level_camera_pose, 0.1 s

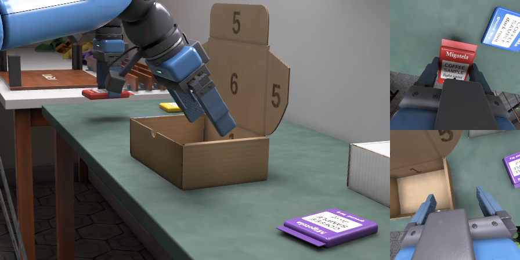R 24 182 954, 51 82 26, 44 1 -90, 94. L -204 227 1521, 0 100 0, 43 0 -90, 70. Base. Camera 300, 0 21 98, 100 -2 0
R506546488551582526544501410094 L449557630500600500543500410070 B500500500

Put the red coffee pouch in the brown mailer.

R505546488551582526544501410094 L455556619500600500543500410068
